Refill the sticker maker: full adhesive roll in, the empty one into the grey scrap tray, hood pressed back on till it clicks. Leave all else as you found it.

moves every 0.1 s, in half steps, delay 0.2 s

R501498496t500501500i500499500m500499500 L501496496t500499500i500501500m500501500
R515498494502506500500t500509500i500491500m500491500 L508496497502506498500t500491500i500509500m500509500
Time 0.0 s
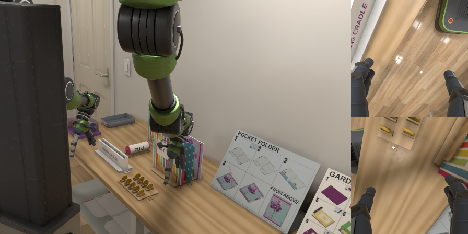C520 R508673554500600500540500592126t500425646i512574647m488574647e499587490 L397673603500600500460500408126t500575645i512426647m488426647e394583540

R540500486506512499500t500512500i500488500m500488500 L520496499501514492500t500488500i500512500m500512500
R577502475512524498500t500511500i500489500m500489500 L538498501502528484500t500489500i500511500m500511500
R612504460516534498500t500510499i500490499m500490499 L559498504505542475500t500489500i500511500m500511500
R634502449520544495500t500511500i500489500m500489500 L585494502506558469500t500489500i500511500m500511500
R644500436520548495500t500511500i500489500m500489500 L613490498507574463500t500489500i500511500m500511500
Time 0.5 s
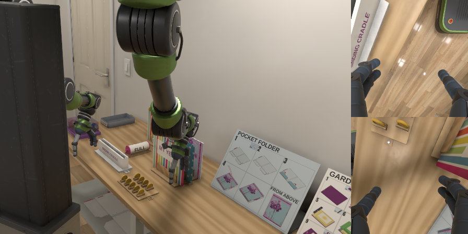C520 R517673552501600504549496587103t500439646i512559647m488559647e503591485 L402673604507600500449504414104t500561646i512440647m488440647e396583539

R643496424521550493500t500512500i500488500m500488500 L634484491509588460500t500489500i500511500m500511500
R639492414521550493500t500511500i500489500m500489500 L649480483511598460500t500489500i500511500m500511500
R632486403521550491500t500511500i500489500m500489500 L653474471513604462500t500489500i500511500m500511500
R625482396521550491500t500511500i500488500m500488500 L656472460513606466500t500489500i500511500m500511500
R616476387519550489500t500512500i500489500m500489500 L652468447514608470500t500489500i500512500m500512500
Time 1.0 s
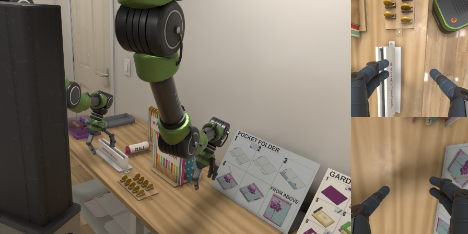C520 R543673540507598516572484567072t500455646i512544647m488544647e509597471 L425671604529596496417523450073t500546646i512456647m488456647e401585536

R607472380518550487500t500507499i500495499m500495499 L649466437514610472500t500488500i500512500m500512500
R598468373518550487500t500503500i500497500m500497500 L643464428515610476500t500495500i500504500m500504500
R588464367518552487500t500506499i500495499m500495499 L636464420515610480500t500492498i500506499m500506499
R578458362518552485500t500513497i500489498m500489498 L629462413518612481500t500495500i500505500m500505500
R567454359516552486500t500504500i500497500m500497500 L620460407518612485500t500493498i500506499m500506499
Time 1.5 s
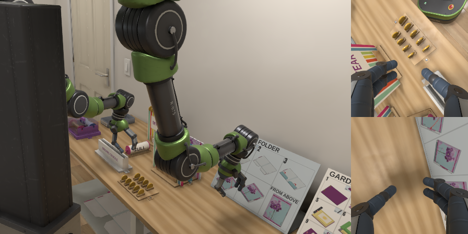C520 R566668518521595524589471536049t500467645i512533646m488533646e508603452 L455665592538590478412542520045t500531646i512469647m488469647e410590526

R553448355516550484500t500496501i500502501m500502501 L613458399520612487500t500485496i500512497m500512497
R542442355514550484500 L607456396523610491500t500497499i500503499m500503499
R530438354514550484500 L600454391525610490500t500493499i500506499m500506499
R518436356514550482500 L593452388527610492500t500507503i500496502m500496502
R508440372512546484500 L589450387531608494500
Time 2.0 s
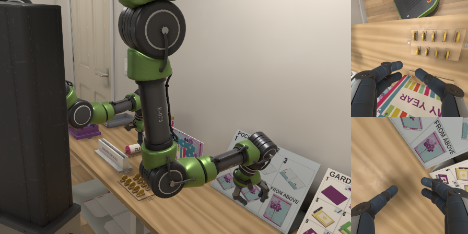C520 R580657487540588525591460497044t500469645i512530647m488530647e495607436 L481656572521592466462540583024t500520643i512479645m488479645e418595511

R502448395508538487500 L583446385534608495500t500507502
R498462430505526491500 L575442385536604495500
R498478460 L569440385538602495500i500499500m500499500
L558442393536592495500
L550444406534580495500
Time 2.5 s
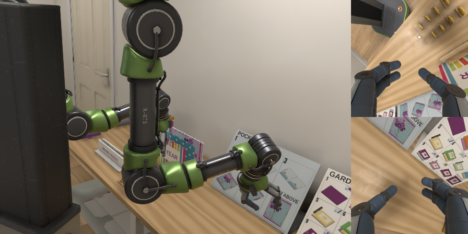C520 R581648468552583519584454473045t500468646i512530647m488530647e485608432 L497646549502598480531519593033t500526646i512476647m488476647e419600498

L538454424528562496500
L526464442522546497500
L515476462514530498500
hold
L501494490
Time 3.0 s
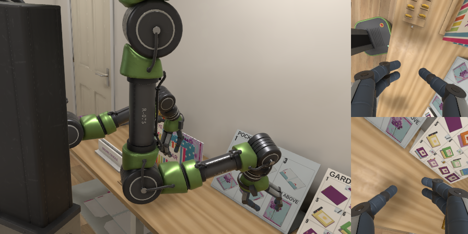C520 R581648467552583518584453472045t500468646i512530647m488530647e484608432 L505637535499600498568502574034t500526646i512475647m488475647e417602490

hold
hold
L498498498
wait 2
R496496499 L495496497
hold
R496496499
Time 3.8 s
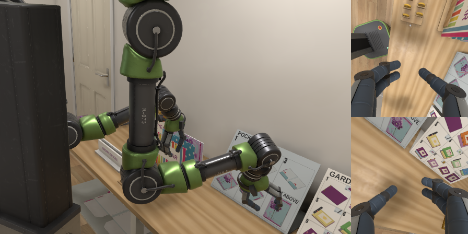C520 R581648467552583518584453472045t500468646i512530647m488530647e484608432 L506636534499600499570501572034t500526646i512475647m488475647e417602489

L496498499
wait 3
B501502500
B503506500
R496498499 B505511499
B507515499
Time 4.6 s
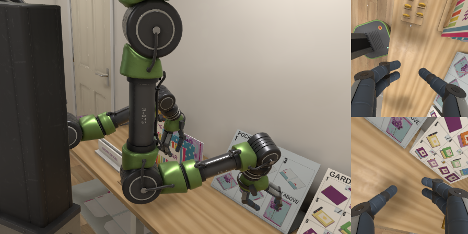C520 R581647467552583518584453472045t500468646i512530647m488530647e484608432 L506636534499600499570501572034t500526646i512475647m488475647e416602489

R492496503500500498500 B509520498
B511524498
R496498501 B513527498
B515530498
B517534498
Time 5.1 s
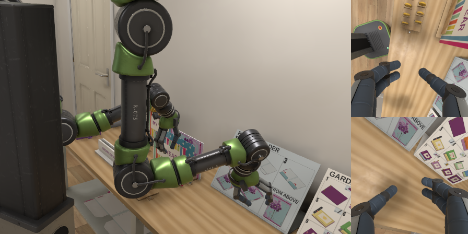C520 R573647475553583518584453472045t500468646i512530647m488530647e475608441 L498636543499600499570501571034t500526646i512475647m488475647e408602500

B518538497
B519542497
B521545497
B523548497
B525551496
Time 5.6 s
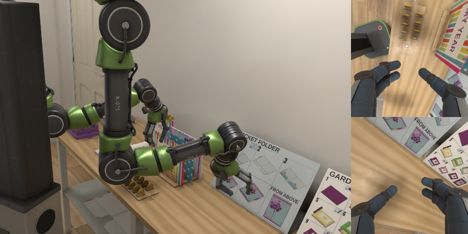C520 R561648489553583518583453471045t500468646i512530647m488530647e463608455 L487636557499600499571501571034t500526646i512475647m488475647e396602513

B526554496
B527556496
B527558496
B528560495
B530562495
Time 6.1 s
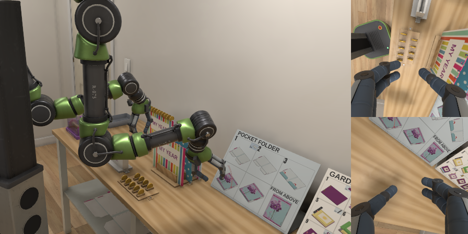C520 R539648513553583517583453470045t500468646i512530647m488530647e438608483 L466636583499600499572501570034t500526646i512475647m488475647e373602543

B531564496
B531565496
B531566495
B532567495
B532567495
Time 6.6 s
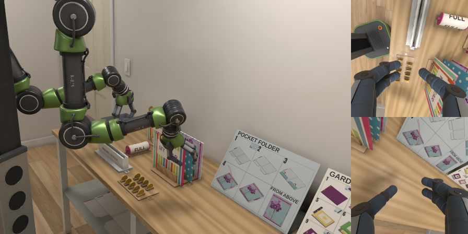C520 R515647540554583516582453468045t500468646i512530647m488530647e414608513 L443636611499600499573501568034t500526646i512475647m488475647e349602574

B532567495
B532568495
B532568495
B532567495
B532565495
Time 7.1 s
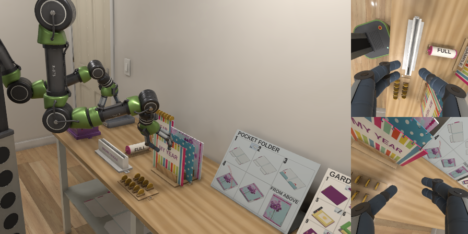C520 R490648570554583515582453467045t500468646i512530647m488530647e388608544 L420636642499600499574501567034t500526646i512475647m488475647e325602606

B531565495
B530564496
B529562496
B529559496
B528558496
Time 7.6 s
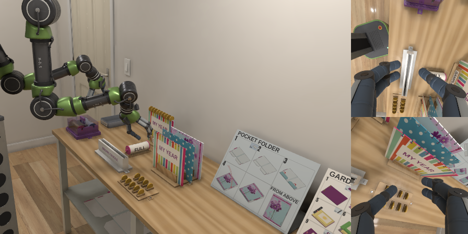C520 R469648596554583514581453465045t500468646i512530647m488530647e369608569 L400636669499600499575501566034t500526646i512475647m488475647e307602632

B527556496
B525553496
B524550496
B523548496
B521545497
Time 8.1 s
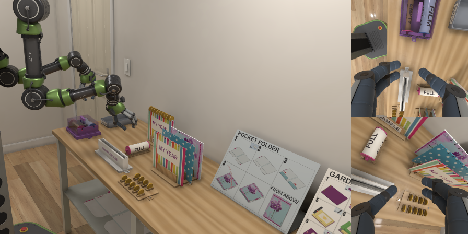C520 R449647622554583513581453464045t500468646i512530647m488530647e349608596 L381636696499600499576501564034t500526646i512475647m488475647e288602660

B519541497
B518537497
B516534497
B514531498
B513527498
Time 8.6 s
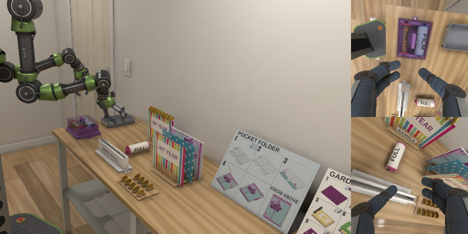C520 R433647643555583512580453463045t500468646i512530647m488530647e331608620 L365636718500600499577501563034t500526646i512475647m488475647e271602685

B511522499
B509518499
B507514499
B505510499
B502506499
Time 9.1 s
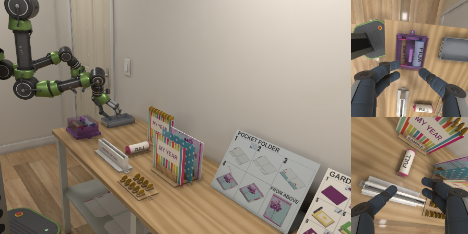C520 R425647654555583512580453463045t500468646i512530647m488530647e324608630 L358636729500600499578501563034t500526646i512475647m488475647e264602696

hold
hold
hold
hold
hold
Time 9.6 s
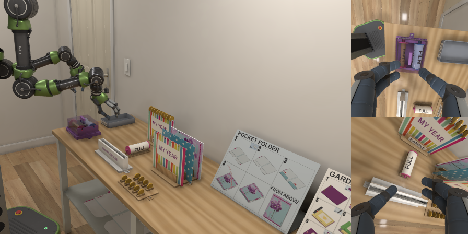C520 R424647655555583512580453462045t500468646i512530647m488530647e323608632 L357636731499600499578501563034t500526646i512475647m488475647e263602697

hold
hold
hold
hold
R498500499 L498500499
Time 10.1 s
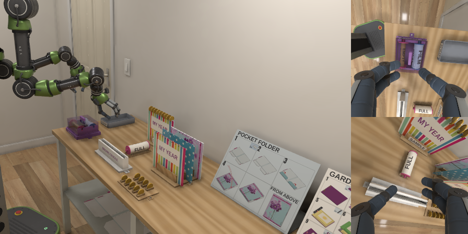C520 R424647655555583512580453462045t500468646i512530647m488530647e323608631 L357636731499600499578501563034t500526646i512475647m488475647e263602697

R498510499e502512499 L498510499e500510500
R498524501e502528499 L498526501e500526500
R496544501e500544500 L496544501e500544500
R498560501e500554500 L496560501e498554501
R498566499e498558501 L498566499e498558501
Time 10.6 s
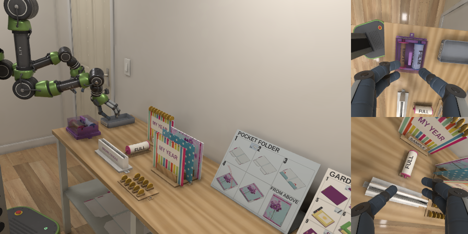C520 R424650655555583512580453462045t500468646i512530647m488530647e323611632 L357639731499600499578501563034t500526646i512475647m488475647e263605697

R498562499e500558500 L498564499e500558500
R498558499e500558500 L498558499e500558500
R496556499e500558500 L498556499e500558500
R496556499e500558500 L498556499e500558500
R496552499e500558500 L498554499e502558501
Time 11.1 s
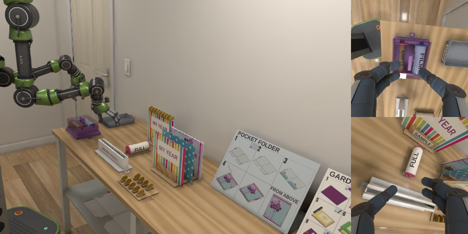C520 R424661655555583512580453462045t500468646i512530647m488530647e323620631 L357650731499600499578501563034t500526646i512475647m488475647e263614697

R498542499e504558501 L498542501e504556501
L498526501
hold
R498502501 L496502499
hold
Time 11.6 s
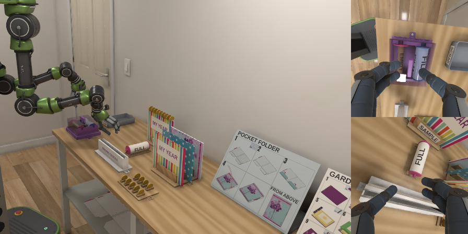C520 R424671655555583512580453462045t500468646i512530647m488530647e323631632 L357660731499600499578501563034t500526646i512475647m488475647e263625697

hold
hold
hold
L513512486t500499500i500501500m500501500
L526526472
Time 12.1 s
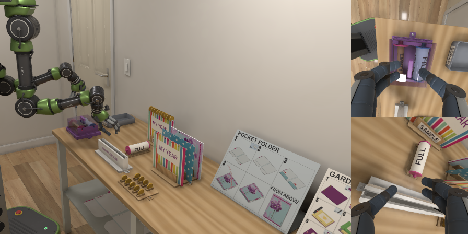C520 R424671655555583512580453462045t500468646i512530647m488530647e323632632 L357660731499600499578501563034t500526646i512475647m488475647e263626697

L534546464501502498500t500495499i500503499m500503499
L532558465t500498500i500502500m500502500
L522570474t500496499i500503499m500503499
L510574485t500499500i500502500m500502500
L502570493t500497500
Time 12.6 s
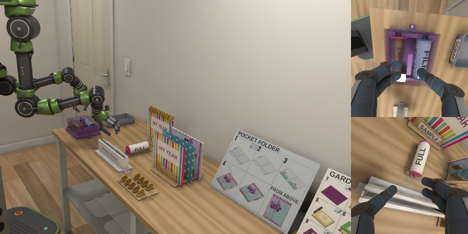C520 R424672655555583512580453462045t500468646i512530647m488530647e323632632 L362667726500600500578500562028t500523645i512477646m488477646e265625696

L498560499t500500501
L496540499t500501500
L496522501500500500500
hold
Lt500496500i500503500m500503500
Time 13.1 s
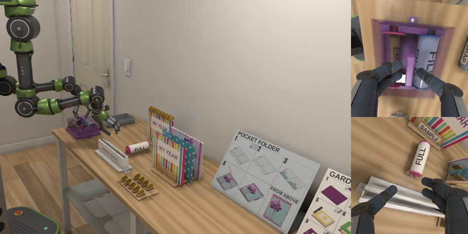C520 R424672655555583512580453462045t500468646i512530647m488530647e323632631 L363679725500600500578500562026t500522645i512479646m488479646e265626695

Li500504500m500504500
hold
Lt500495500i500504500m500504500
Lt500495500i500504500m500504500
Lt500495500i500504500m500504500
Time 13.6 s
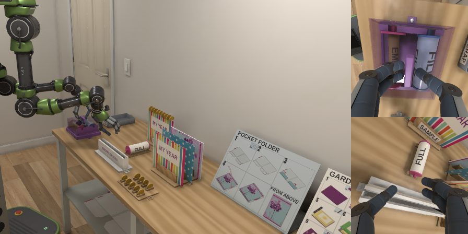C520 R424672655555583512580453462045t500468646i512530647m488530647e323632632 L364680725501600500578499562019t500519646i512483646m488483646e265625695

Lt500494500i500499500m500499500
L495504497t500494500
Lt500494500
Lt500493499
Lt500493499
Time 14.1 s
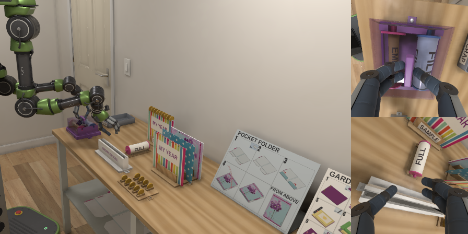C520 R424672655555583512580453462045t500468646i512530647m488530647e323632632 L364679725501600500578499562015t500515646i512483647m488483646e265626695

R498498499 Lt500493499
Lt500494497i500504499m500504499
Lt500486493i500510497m500510497
Lt500479488i500516494m500516494
Lt500477487i500516493m500516493
hold
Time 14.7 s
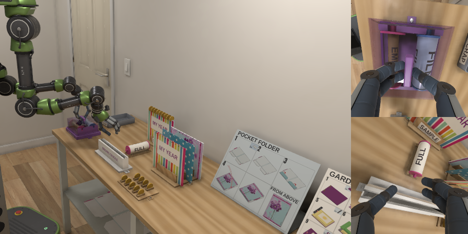C520 R424672655555583512580453462045t500468646i512530647m488530647e323632632 L364680725501600500578499562008t500510645i512485646m488485646e265626695

Li500516494m500516494
Lt500478489
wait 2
L488500493
R495498503500498500500 L485498490
R484496527501490498500 L485490490
R469492556502480493500 L485482491
R453490587504470491500 L493470496
R442488610503462489500 L498462501
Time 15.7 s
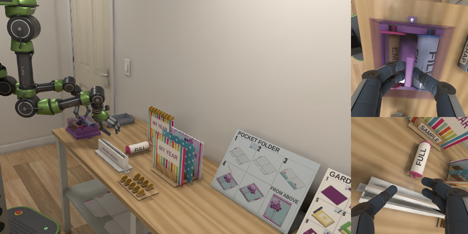C520 R424672656554583513580453463045t500468646i512530647m488530647e322632631 L363680725500600500578500562008t500511645i512486646m488486646e264626695

R436488625505456488500 L501446504
R433490629506452490500 L499430504
R424492626506450492500 L494408510500498500500
R416494620506450492500t500501500i500499500m500499500 L482396519500494500500
R401496609505448495500 L458408544500488500500
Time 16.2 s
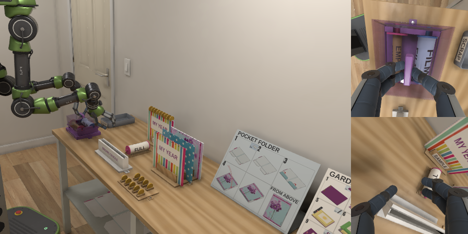C520 R412670680554578530584447485045t500468646i512530647m488530647e317631628 L363670725500600500578500562008t500510645i512485646m488485647e265625695

R389500596505446495500 L433432567500480500500
R376504578501446498500 L415454585500474500500
R366508562500448500500 L409468594500472500500
R359512546497448503500 L406480597501470502500i500517492m500517492
R355512532495450505500 L406488597501470502500
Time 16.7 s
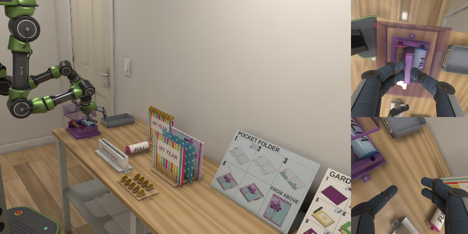C520 R394669699545576548582444511044t500469646i512530647m488530647e315631623 L355656734501600500572500569008t500510645i512485647m488485647e263626697

R355514524492452508500 L406498597501470502500
R356516519488454509500t500501500i500499500m500499500 L406506597500470500500
R370514516487458507500 L406514597500470500500
R390512513487464506500 L407520595500472500500
R425508507491476504500 L419518584500474500500
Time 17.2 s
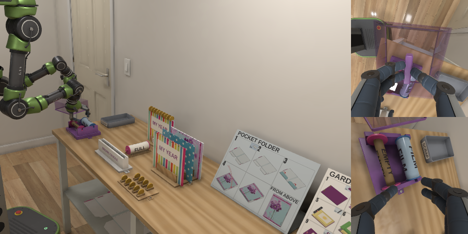C520 R366672707525579556576448540043t500469646i512530647m488530647e313629614 L337654753500600500557500582008t500510645i512485646m488485646e255628700

L433516567502480501500
L457510542502486501500
Lt500480489
hold
hold
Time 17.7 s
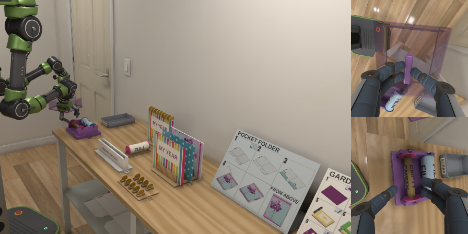C520 R351674708514583554569453554042t500470646i512529647m488529647e316629611 L322658769500600500543500590008t500510645i512485646m488485646e250629702

hold
hold
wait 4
R507518504t500503500i500498500m500498500
R518540512t500506499i500495499m500495499
R528566521t500502500i500499500m500499500
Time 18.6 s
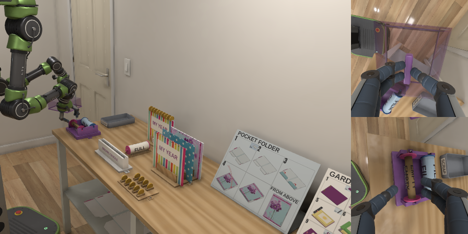C520 R351674708513583554569453555042t500470646i512529647m488529647e316629612 L321658770500600500541500591008t500510645i512485646m488485646e249629702

R536580526t500505499i500496499m500496499
R533576524t500501500i500499500m500499500
R525562518t500504499i500497499m500497499
R515538510t500504501i500496501m500496501
R507520504 Lt500481491i500518492m500518492
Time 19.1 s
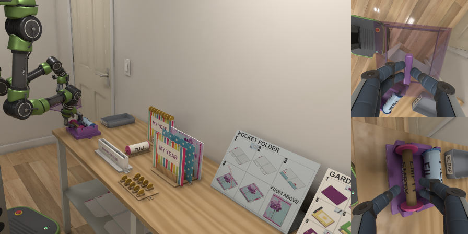C520 R356686712513583554569453555033t500475645i512525646m488525646e318630617 L321658770500600500541500591008t500510645i512485646m488485646e249629702

Rt500503501i500496501m500496501
Rt500505500i500495500m500495500
Rt500506500i500494500m500494500
Rt500506500i500494500m500494500
Rt500503499i500498499m500498499
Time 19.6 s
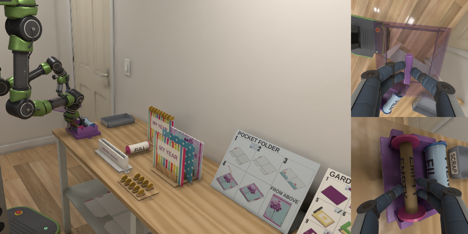C520 R358691714513583554569453555021t500481646i512519647m488520647e319631619 L321658770500600500542500591008t500510645i512485646m488485646e249629702

Rt500507497i500495498m500495498
Rt500511495i500492496m500492496
R498494501i500491496m500491496
R498468499t500511496i500490497m500490497
R500438500
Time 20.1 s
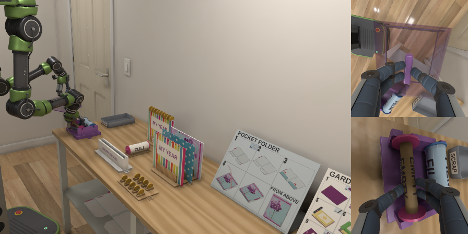C520 R358691714513583554569453555019t500483646i512518647m488518647e319631619 L321658770500600500541500591008t500510645i512485646m488485646e249629702

R506408507
R513396517501506502500 L499498498
R526414537498524509500
R539446554495544514500
R554476573494560518500
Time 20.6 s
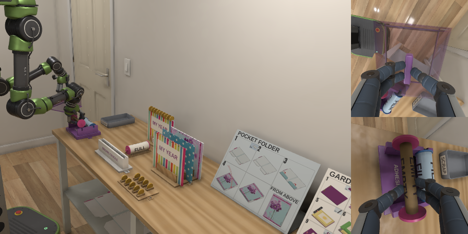C520 R360677716514583554571453553018t500483645i512518647m488518647e321631622 L321658770500600500541500591008t500510645i512485646m488485646e250629702

R564496585493570520500
R567506588495572522500
R567508588495570522500
R566510586495570522500
R567510588497570521500
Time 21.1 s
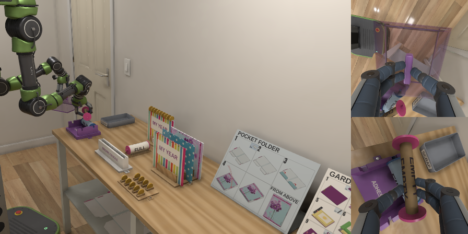C520 R371674730523587542592466521018t500483645i512518647m488518647e331631639 L321659770500600500541500591008t500510645i512485646m488485646e250629702

R570512593502572522500
R576514598508578523500
R581516605511582524500
R584516608515586525500
R581514603514582523500
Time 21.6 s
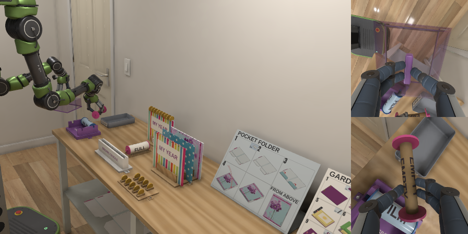C520 R384677747527591530595479479018t500483645i512518647m488518647e340629653 L321659770500600500541500591008t500510645i512485646m488485646e249629702

R573512595514574521500
R559508575510560516500
R544506557509546512500
R526502535506530507500
hold
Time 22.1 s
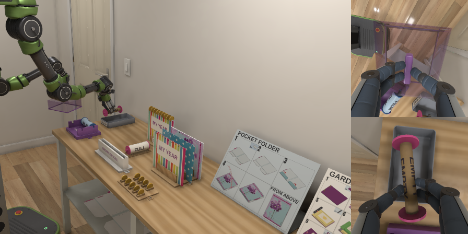C520 R399680767526594523573496432018t500483645i512518647m488518647e351621669 L321659770500600500541500591008t500510645i512485646m488485646e249629702

R503498505
hold
hold
hold
R505516495503502497500 Lt500482491i500518491m500519491
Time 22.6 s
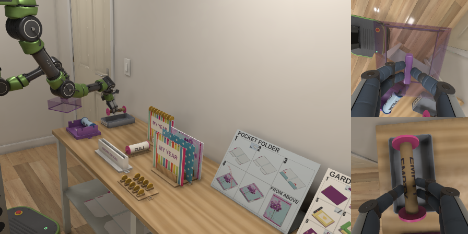C520 R403681771526594521564500423018t500483645i512518647m488518647e353619673 L321659770500600500542500591008t500510645i512485646m488485646e249629702

R511536493505504497500
R512560491
R509572494
R505570495501502498500
R501558496t500508498i500493498m500493498
R499538496t500503499i500497499m500498499
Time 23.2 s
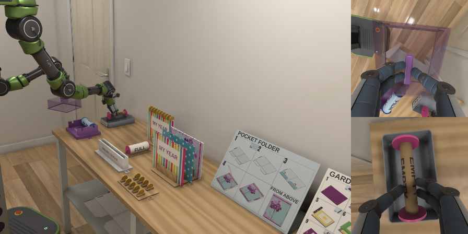C520 R405690770528593523562501422018t500483645i512518647m488518647e354618673 L321658770500600500541500591008t500510645i512485646m488485646e249629702

Rt500499500i500501500m500501500
Rt500498500i500502500m500502500
Rt500497500i500503500m500503500
Rt500496500i500504500m500504500
Rt500492500i500508500m500507500
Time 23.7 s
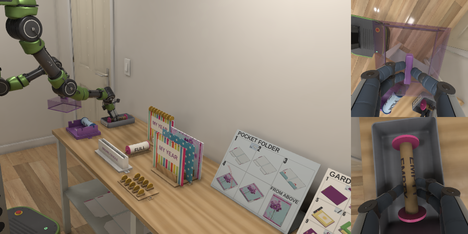C520 R405696770529593523562500421022t500481646i512519647m488520647e355617674 L321659770500600500541500591008t500510645i512485646m488485646e249629702

Ri500506500
hold
hold
R498492499
R498468499
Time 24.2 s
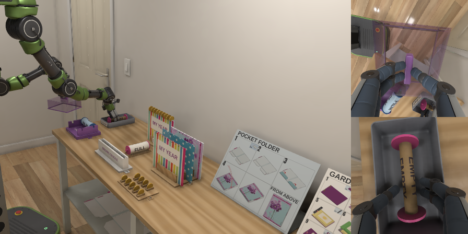C520 R405697770529593523562500421037t500472646i512527647m488527647e355617674 L321659770500600500541500591008t500510645i512485646m488485646e249629702

R499440496t500499500
R506408484498500501500
R516392465494500502500t500498500i500502500m500502500
R529410430488502501500
R544438401484502500500t500497500i500503500m500503500
